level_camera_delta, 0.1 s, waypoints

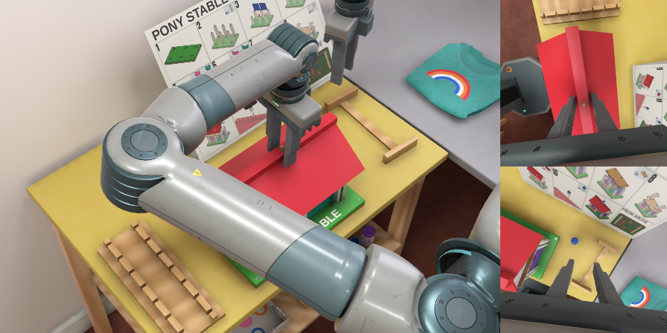R 192 996 1070, 0 100 0, 51 0 86, 42. L 56 983 833, -2 100 2, -66 -3 75, 34. Base. Camera 1908, 0 78 63, 100 0 0

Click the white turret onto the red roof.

R492520497500501500500 L496480494500500501500 B500500500
